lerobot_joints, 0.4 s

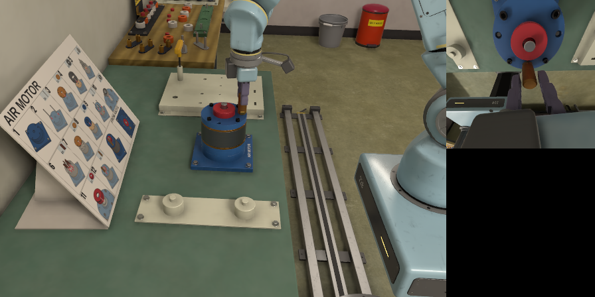R joints 38 27 17 119 -24 41 -34, 449 -178 145, 0 0 -100, 20 -98 0, 26. Torso joints 586. Base. Camera 463 624 574, 3 -81 -58, -100 -5 2
{"j1.pos": 37.7, "j2.pos": 26.9, "j3.pos": 16.6, "j4.pos": 119.5, "j5.pos": -23.8, "j6.pos": 40.9, "j7.pos": -34.1, "grip.pos": 37, "t1.pos": 585.5, "forward.pos": 0.0, "left.pos": 0.0, "turn_left.pos": 0.0}

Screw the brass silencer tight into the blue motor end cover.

{"j1.pos": 49.5, "j2.pos": 28.3, "j3.pos": 29.8, "j4.pos": 120.6, "j5.pos": -34.5, "j6.pos": 42.4, "j7.pos": -79.9, "grip.pos": 37, "t1.pos": 585.5, "forward.pos": 0.0, "left.pos": 0.1, "turn_left.pos": 0.0}
